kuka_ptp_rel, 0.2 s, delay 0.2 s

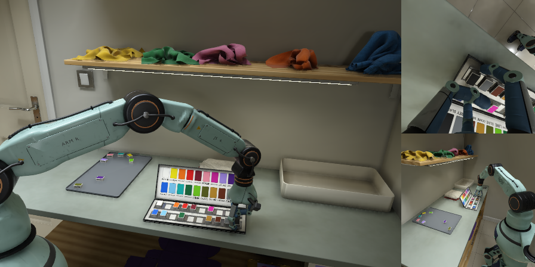R joints 56 62 58 7 56 -153, 344 -557 844, 0 0 -100, -6 100 0, 49, tips 0 28 102, 31 16 146, -30 16 145. Torso joints 289. Base. Camera -494 -592 1476, 91 20 -36, 22 -98 2

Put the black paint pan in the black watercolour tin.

GRIP(42.3)
SET_index({index_x -7.5, index_y -2.9, index_z 1.0})
SET_middle({middle_x 3.8, middle_y -2.2, middle_z 1.2})
